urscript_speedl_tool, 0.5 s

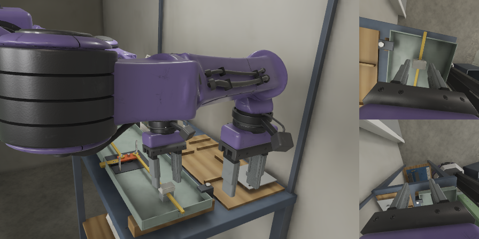R 135 309 470, 0 100 0, -87 0 -49, 51. L -13 392 604, 10 98 -18, -87 0 -49, 46. Base. Camera 483, 2 36 93, 100 -5 0

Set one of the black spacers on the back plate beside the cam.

speedl(in_tool([0.000, 0.000, 0.000, 0.00, 0.00, 0.00]), a=5) # right
rq_move(118) # right
speedl(in_tool([-0.153, -0.006, -0.072, 0.01, -0.05, -0.34]), a=5) # left
rq_move(137) # left
set_base([0.000, 0.000, 0.000])
